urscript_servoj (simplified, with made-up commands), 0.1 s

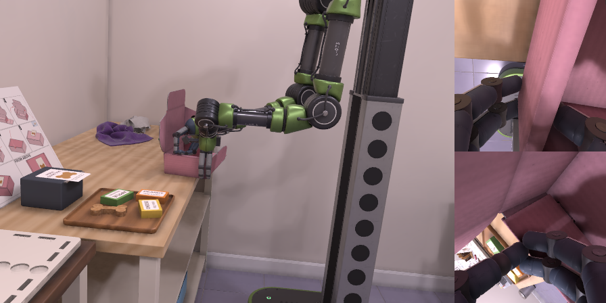R joints -27 -1 81 115 -18 77, 535 107 75, 42 62 -66, -62 -34 -71, 0, tips 0 -10 141, 12 2 141, -12 -3 138. L joints 0 -4 94 47 -90 89, 436 127 19, 1 -11 -99, 0 -99 11, 2, tips 0 7 143, 12 -15 147, -12 -10 146. Torso joints 747. Base. Camera 310 1495 414, 4 -97 -22, -99 -6 8
right: servoj([-0.4798, -0.0258, 1.4065, 2.0154, -0.3190, 1.3364])
right: rq_move(255)
right: set_thumb([0.000, -0.010, 0.141])
right: set_index([0.012, 0.002, 0.141])
right: set_middle([-0.012, -0.003, 0.138])
left: servoj([0.0053, -0.0708, 1.6360, 0.8119, -1.5629, 1.5586])
left: rq_move(251)
left: set_thumb([0.000, 0.007, 0.143])
left: set_index([0.012, -0.015, 0.147])
left: set_middle([-0.012, -0.010, 0.146])
set_torso([0.747])
set_base([0.000, 0.000, 0.0000])

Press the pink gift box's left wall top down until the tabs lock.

right: servoj([-0.4771, -0.0220, 1.3627, 2.0873, -0.3423, 1.2422])
right: set_thumb([0.000, -0.010, 0.142])
right: set_index([0.012, 0.010, 0.145])
right: set_middle([-0.012, 0.008, 0.144])
left: servoj([0.0064, -0.0708, 1.6291, 0.8128, -1.5618, 1.5516])
left: rq_move(255)
left: set_thumb([0.000, 0.002, 0.140])
left: set_index([0.012, -0.011, 0.146])
left: set_middle([-0.012, -0.006, 0.145])
